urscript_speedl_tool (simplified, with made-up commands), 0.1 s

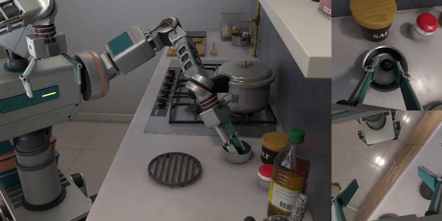R -362 424 1012, -1 100 2, 80 0 60, 144. L 230 672 1020, 49 81 -32, -54 0 -84, 37. Camera 1605, -1 45 89, 100 3 0

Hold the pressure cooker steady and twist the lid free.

right: speedl(in_tool([-0.019, 0.071, 0.031, -0.26, 0.26, 0.25]), a=5)
right: rq_move(71)
left: speedl(in_tool([0.028, 0.003, -0.075, 0.00, 0.00, 0.00]), a=5)
left: rq_move(189)
